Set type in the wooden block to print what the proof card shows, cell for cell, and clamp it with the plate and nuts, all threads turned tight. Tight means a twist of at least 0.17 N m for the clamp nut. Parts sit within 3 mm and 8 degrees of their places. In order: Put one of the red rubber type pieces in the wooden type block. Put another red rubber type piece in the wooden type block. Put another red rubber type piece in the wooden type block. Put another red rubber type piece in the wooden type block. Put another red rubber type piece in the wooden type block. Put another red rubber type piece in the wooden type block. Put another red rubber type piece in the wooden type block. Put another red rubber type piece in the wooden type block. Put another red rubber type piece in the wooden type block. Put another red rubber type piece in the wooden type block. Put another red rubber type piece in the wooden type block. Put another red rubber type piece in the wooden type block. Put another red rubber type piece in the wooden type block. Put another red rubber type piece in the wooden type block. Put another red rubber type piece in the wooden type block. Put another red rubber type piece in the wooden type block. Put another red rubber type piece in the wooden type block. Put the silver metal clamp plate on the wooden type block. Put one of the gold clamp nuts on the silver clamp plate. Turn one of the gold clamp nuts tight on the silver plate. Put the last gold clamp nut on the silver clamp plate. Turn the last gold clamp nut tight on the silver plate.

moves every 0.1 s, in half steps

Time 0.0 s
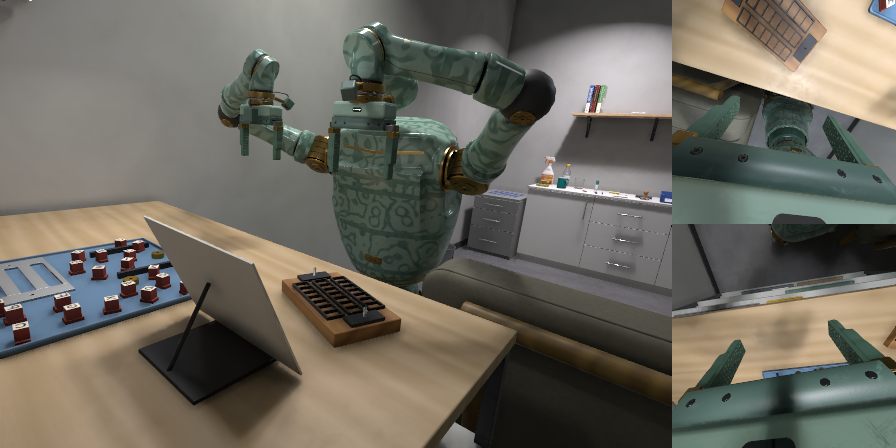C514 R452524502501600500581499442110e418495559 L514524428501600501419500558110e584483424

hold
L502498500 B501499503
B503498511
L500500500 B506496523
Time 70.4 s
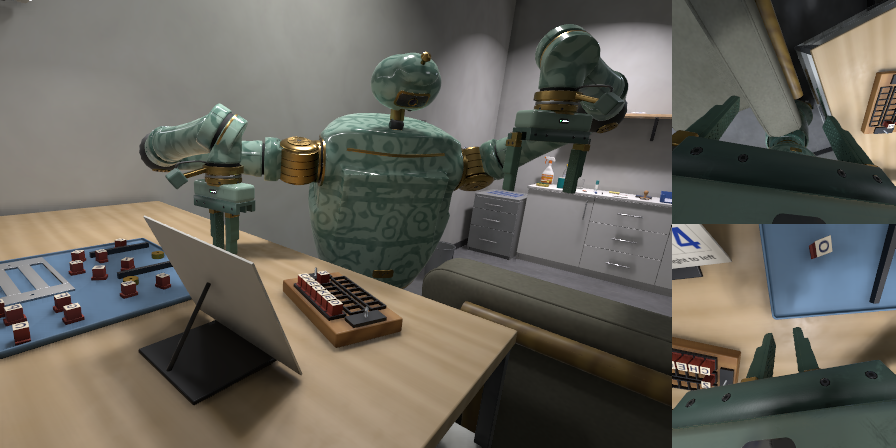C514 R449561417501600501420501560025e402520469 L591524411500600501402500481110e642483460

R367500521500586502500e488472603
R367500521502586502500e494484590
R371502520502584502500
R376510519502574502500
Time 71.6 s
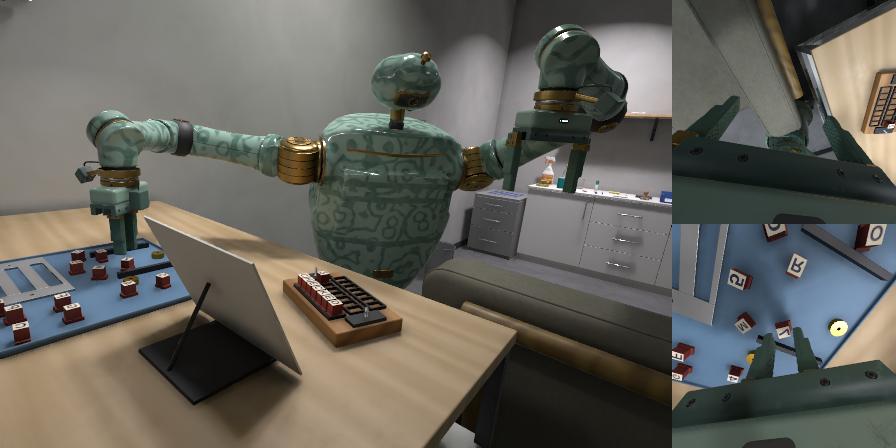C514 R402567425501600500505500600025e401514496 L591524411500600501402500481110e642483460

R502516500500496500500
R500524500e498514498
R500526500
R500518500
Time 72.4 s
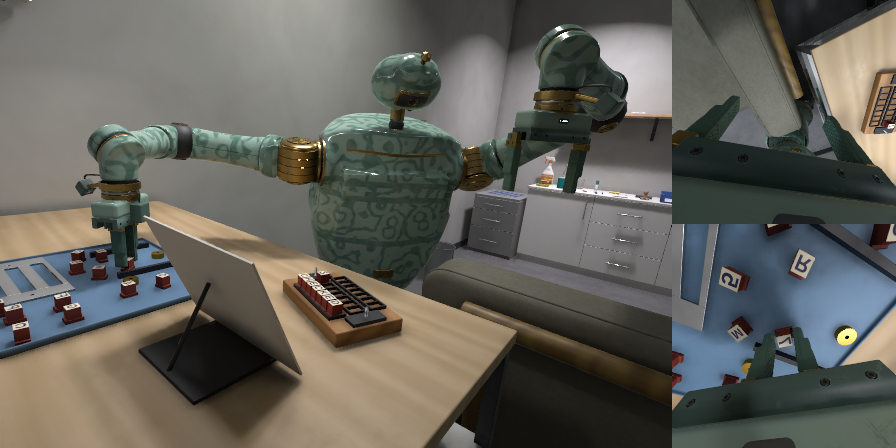C514 R402573424501600501504499600025e401516496 L591524411500600501402500481110e642483460

R500498502500500500488
hold
hold
hold
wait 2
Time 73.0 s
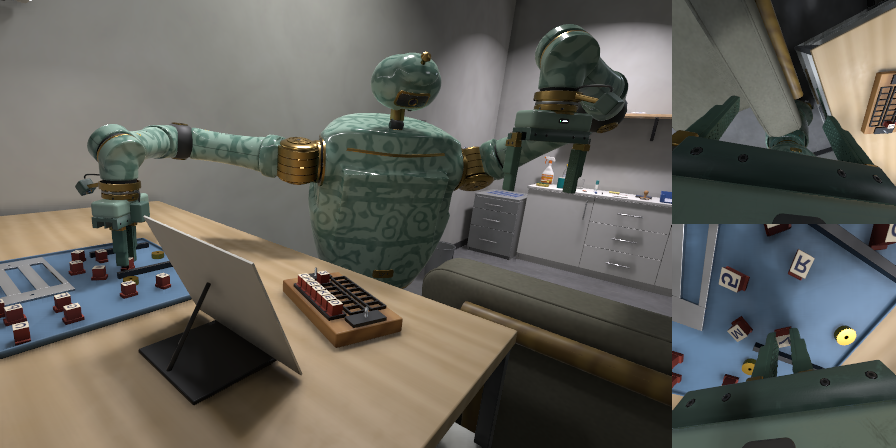C514 R402573425501600501504499600017e401516496 L591524411500600501402500481110e642483460

R502480500
R506460499500498500500
R527444496500484500500
R554438490500466500500
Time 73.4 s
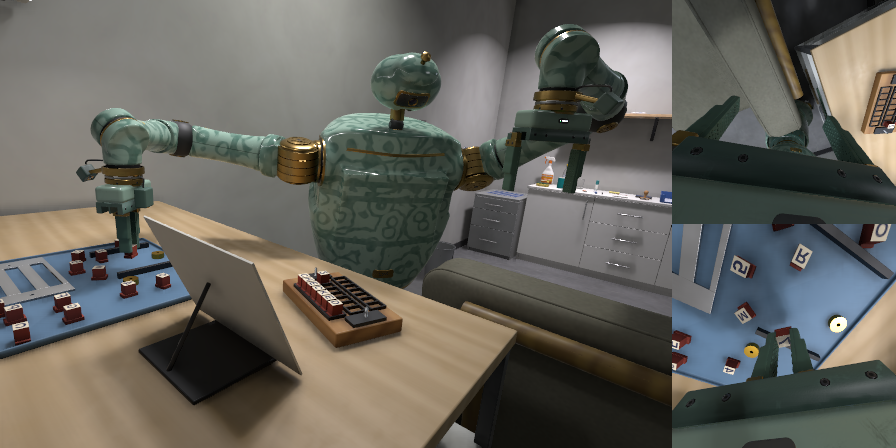C514 R406564424501600500496500600017e401514495 L591524411500600501402500481110e642483460

R588448484500448498500
R610466481503434496500
R621482479505426497500
R625494479505422497500
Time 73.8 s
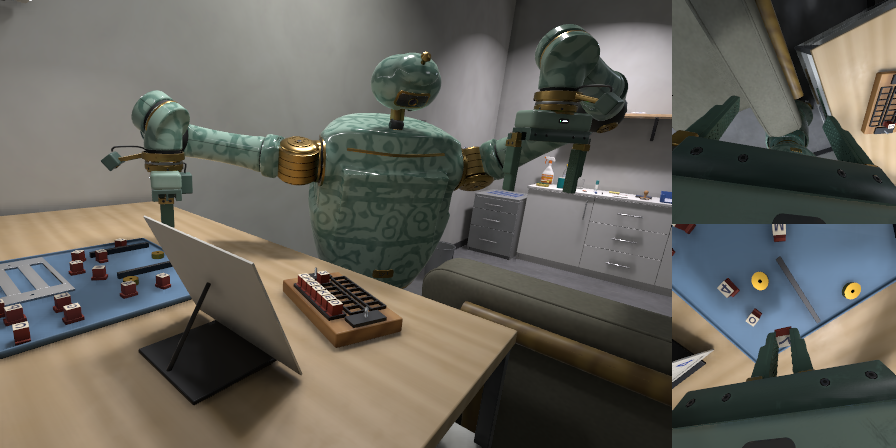C514 R429557419500600503450498587017e401514485 L591524411500600501402500481110e642483460

R627500480505420495500
R627500478505420495500
R625500477507422497500
R625500479506422499500e547550368
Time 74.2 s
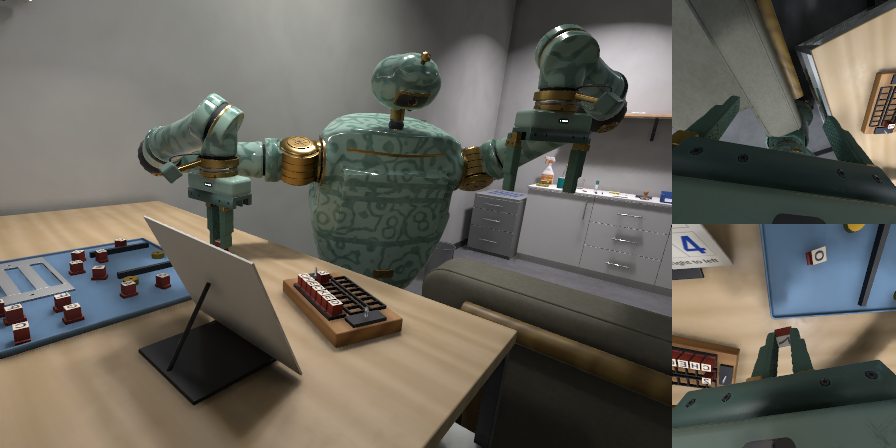C514 R455557415499600507411496545017e404523462 L591524411500600501402500481110e642483460

R625498479504420501500e563528370
R623496479504422501500e571500382
R623498477504422501500e580478391
R621500477504422503500e589470401
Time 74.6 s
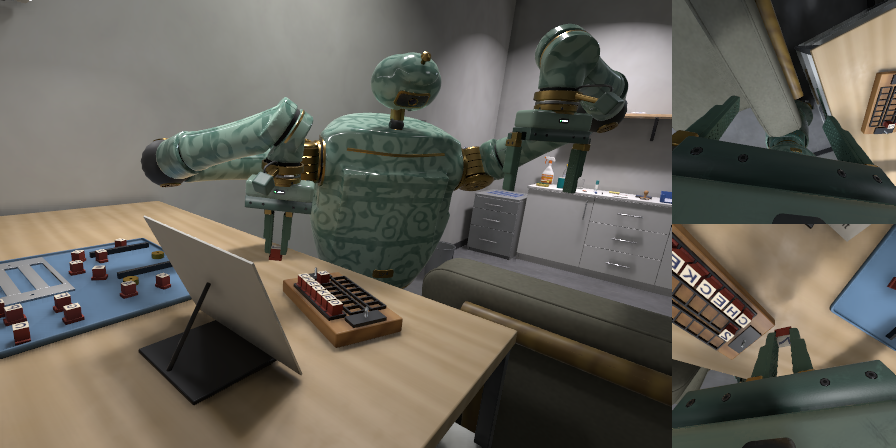C514 R480557409493599509401494488017e419524436 L591524411500600501402500481110e642483460

R615506480502430502500
R604512482502444500500
R579516486500462498500
R554516490500480498500
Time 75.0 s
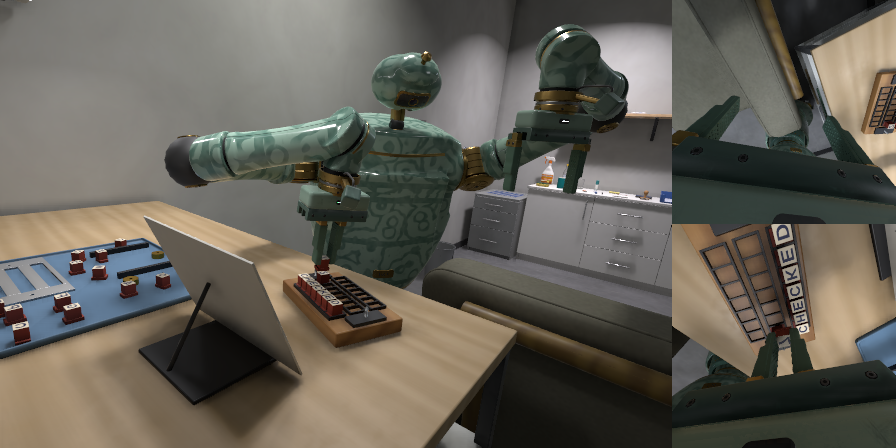C514 R500560406488599506412493453017e437521420 L591524411500600501402500481110e642483460

R527512496500492498500
hold
R500500500
hold
hold
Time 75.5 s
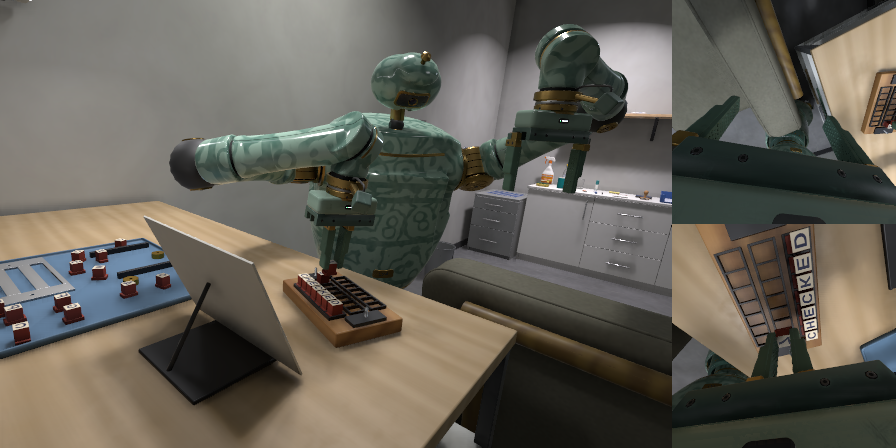C514 R502561405489599506413493451017e440522418 L591524411500600501402500481110e642483460

R498502502
R498506502
R498516502
R498526502
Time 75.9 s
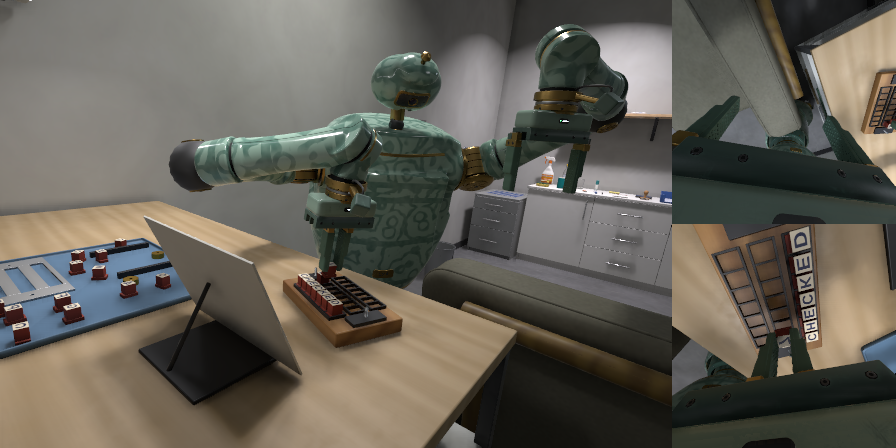C514 R502563405489599506413494451017e440523419 L591524411500600501402500481110e642483460

R498524502
R500512502
R504506501
R504504501498500498500
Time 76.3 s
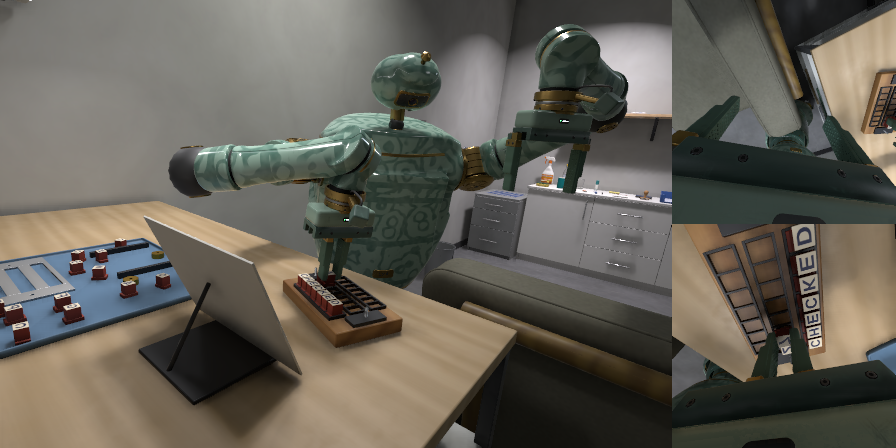C514 R502566405489599507413494452017e440525419 L591524411500600501402500481110e642483460

R500508502494500487500
R498512502490500476500
R498512502491500482500
R500510502497500493500
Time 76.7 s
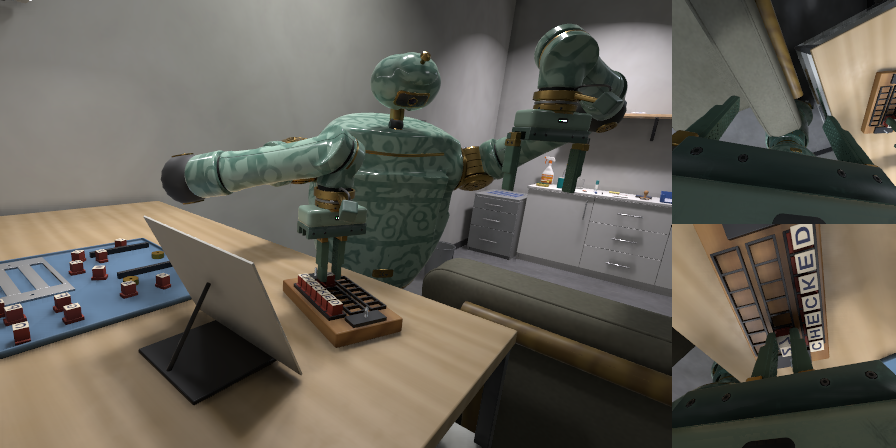C514 R501567405501600500412501452017e434529423 L591524411500600501402500481110e642483460

hold
hold
R502500500498500500510
R502500500500500500508
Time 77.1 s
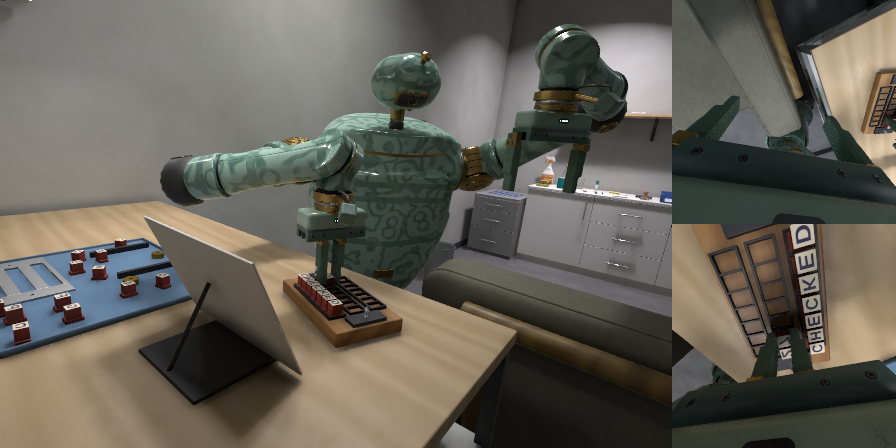C514 R501568405500600501412501452027e434530423 L591524411500600501402500481110e642483460

hold
hold
R498494502
R498478502
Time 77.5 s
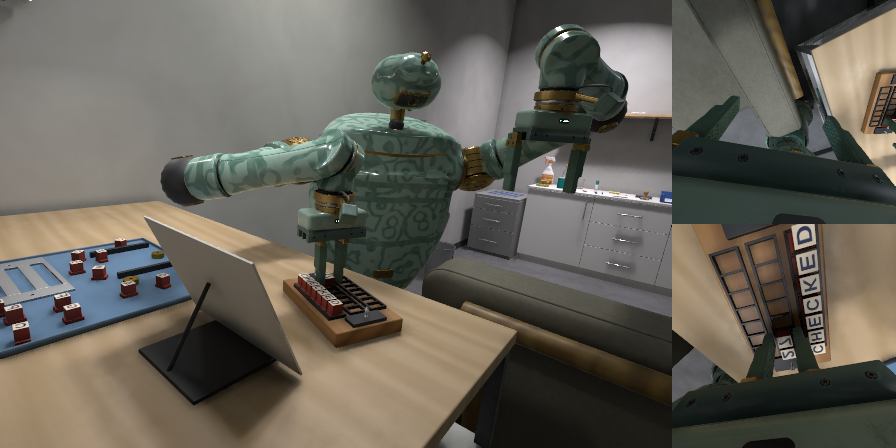C514 R501568405501600501412501452025e434530423 L591524411500600501402500481110e642483460

R489460504500498500500
R450462510498488500500
R406476518498476500500
R379490523500470500500
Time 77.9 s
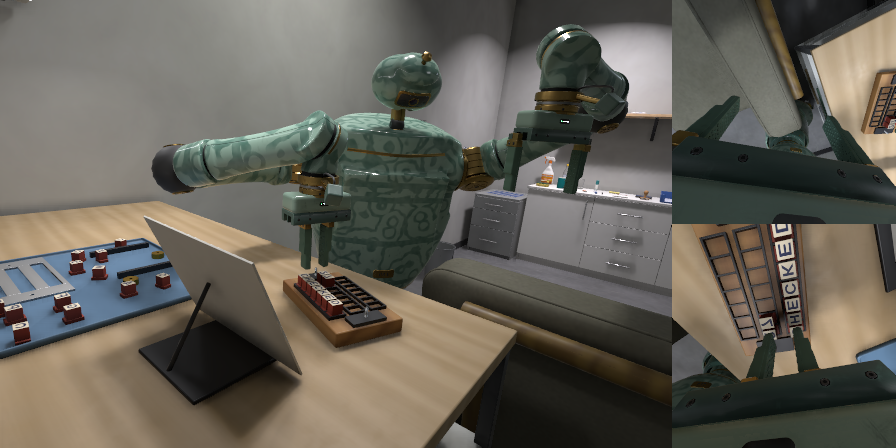C514 R492561407501600500417501444025e425525429 L591524411500600501402500481110e642483460

R371496524500468500500
R368500526500468500500
R366500525502468502500
R366500525502466502500
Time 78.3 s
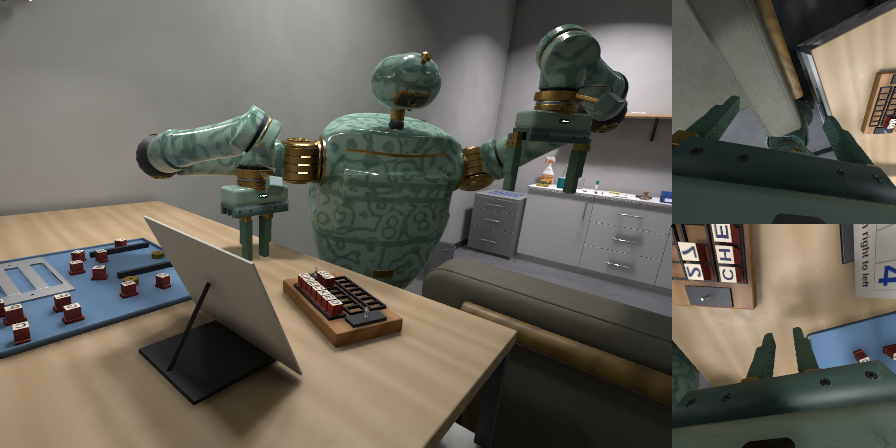C514 R464561413501600500432501427025e407522454 L591524411500600501402500481110e642483460

R366500525500466502500
R366500527500468502500
R366500527500468502500
R366500525500468502500
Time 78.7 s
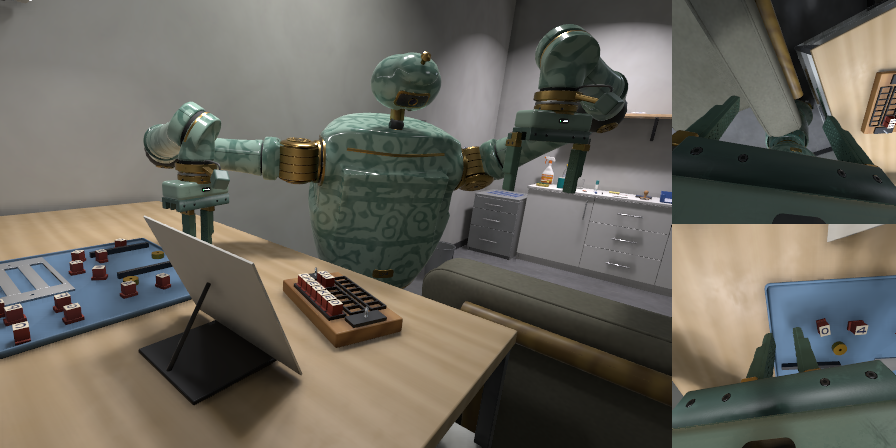C514 R437561418501600500451501413025e400520479 L591524411500600501402500481110e642483460

R364500525502466502500e497484581
R366500525502466502500e502486567
R366502525500468500500e504486553
R366502527500468502500e505482543
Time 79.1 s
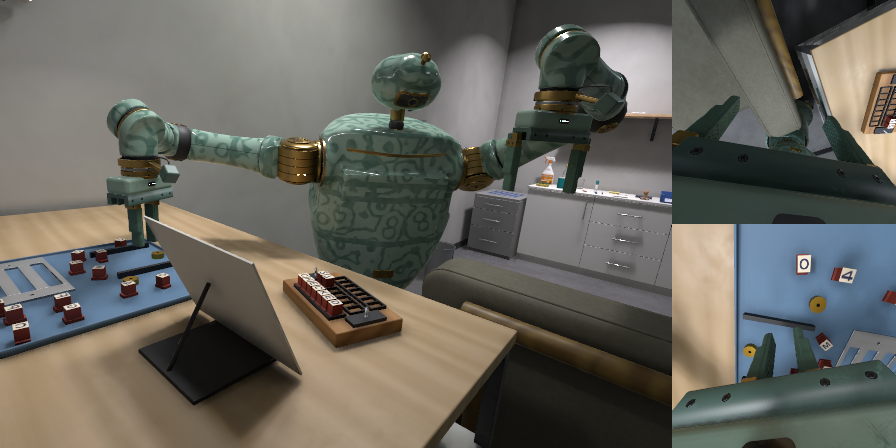C514 R410561424502600500474501404025e401516494 L591524411500600501402500481110e642483460

R366502527500468502500e505478529
R373510524502470502500e504484513
R381518522502474502500e502492502
R410524518500482502500e499500496
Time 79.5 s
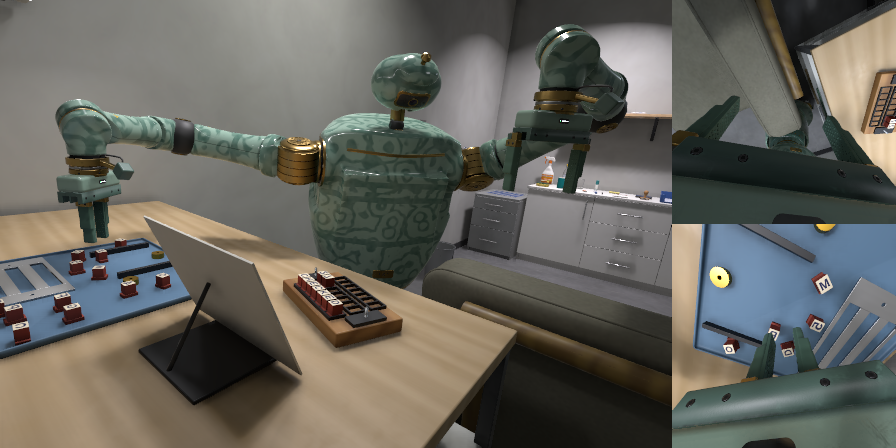C514 R383563429502600501495501400025e401513497 L591524411500600501402500481110e642483460

R441524513500492502500e499504496
R471516505
R490506500
hold
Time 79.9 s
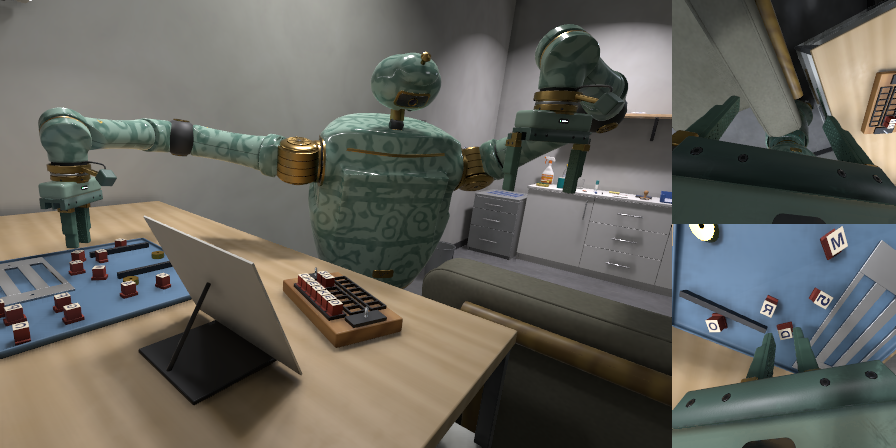C514 R375567431501600500499500400025e401514497 L591524411500600501402500481110e642483460

hold
R498506500500498500500
R498516500500496500500
R500524500
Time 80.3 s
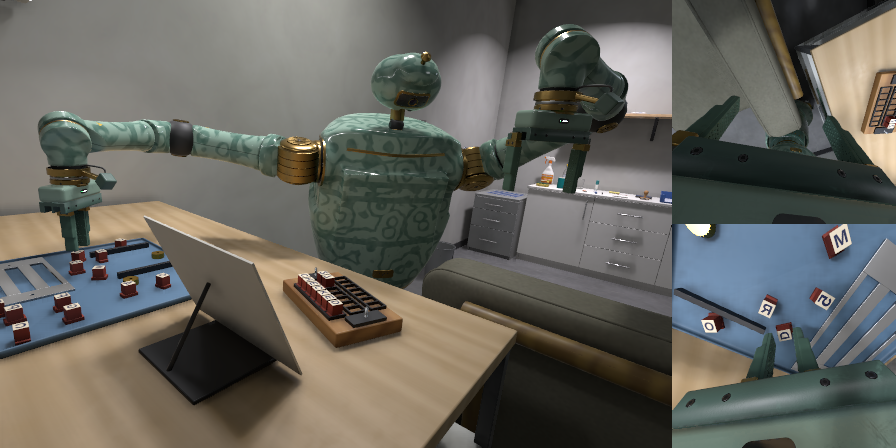C514 R375569430501600500500500400025e401514496 L591524411500600501402500481110e642483460

R500526502
R500518502
R500510500
hold
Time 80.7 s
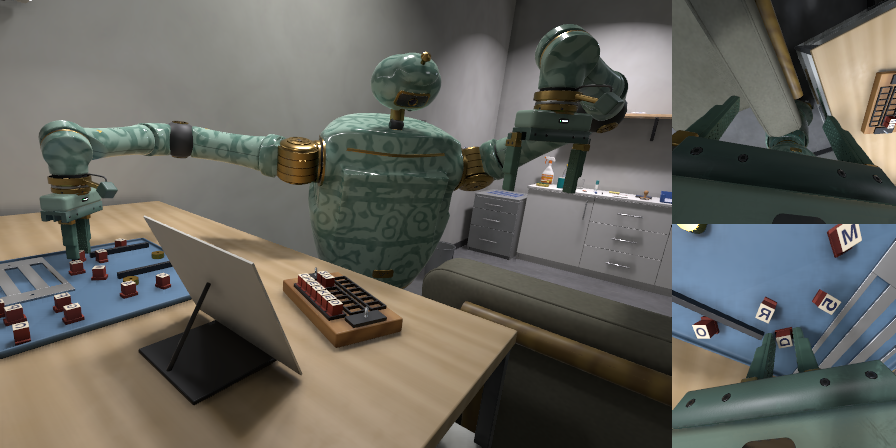C514 R375573430501600500500500400025e401515496 L591524411500600501402500481110e642483460

hold
R500498502500500500488
hold
hold
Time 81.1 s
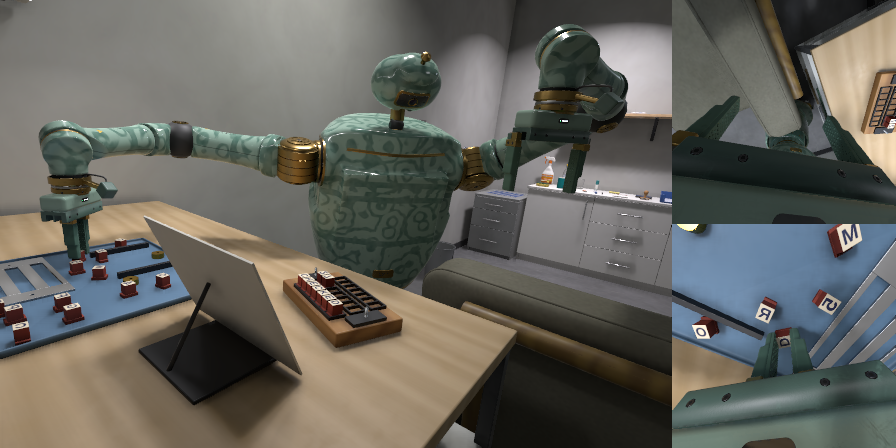C514 R375573430501600500500500400017e401515496 L591524411500600501402500481110e642483460

hold
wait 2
R500478500
R506456499500502500500
R533438493500508500500
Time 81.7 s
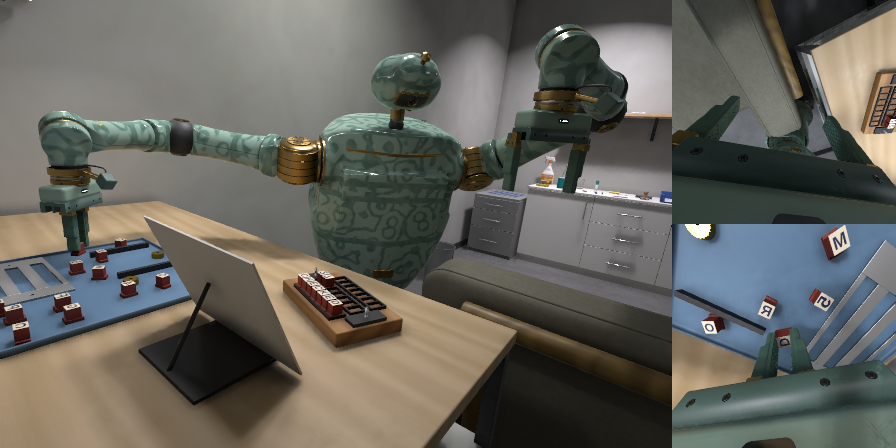C514 R376567430501600500499500400017e401514496 L591524411500600501402500481110e642483460

R566434482500516500500e502492502
R597448473500522500500e499502494
R619470466498526502500e497510483
R627486463498530502500e496512473
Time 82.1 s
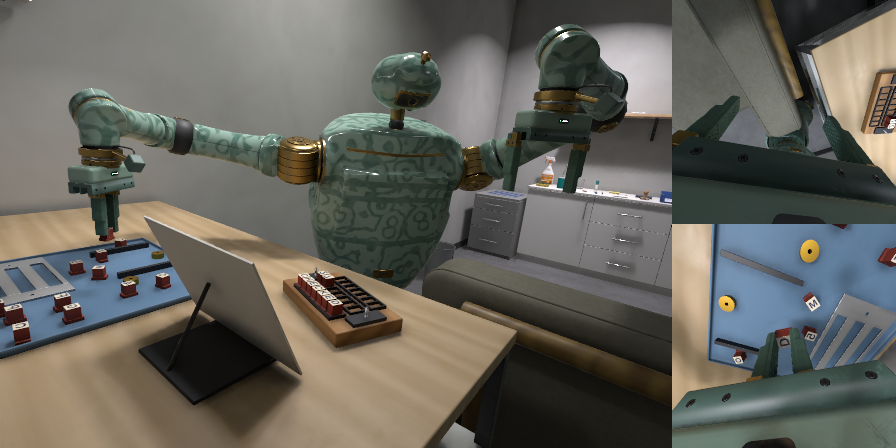C514 R397558424499600500482500402017e401513495 L591524411500600501402500481110e642483460

R629494464498530502500e495520455
R632500462498530502500
R631500464497530504500
R631500464499532504500
